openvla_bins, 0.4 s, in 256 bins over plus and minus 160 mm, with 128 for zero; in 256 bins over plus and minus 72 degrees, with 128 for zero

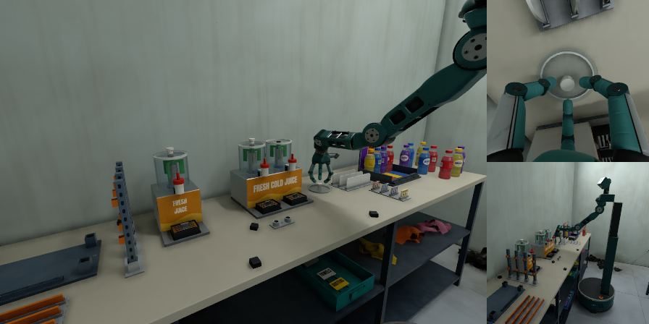R 406 92 1192, 4 97 24, -30 24 -92, 43, tips 0 -30 152, 26 15 152, -26 15 152. Base. Camera 452, -4 -97 -24

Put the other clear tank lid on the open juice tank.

128 144 133 128 128 128 76 128 128 128 128 128 128 128 128 128 128 128 128
